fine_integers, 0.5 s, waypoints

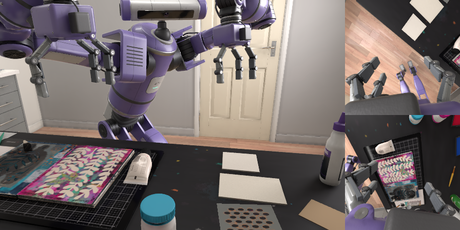R 377 -556 258, 2 1 -100, 4 -100 0, 128. L 511 -90 215, 15 -8 -99, -20 -98 4, 115. Camera 869 -824 381, -61 72 -34, 77 64 -2
37710,-55576,25761,-31353,-689,-353,12792,51065,-8963,21542,30545,-3077,2480,11498

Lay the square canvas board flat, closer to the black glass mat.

33882,-50147,22473,-31028,-2036,-990,12796,55819,-15399,14643,27067,-8969,7535,11497
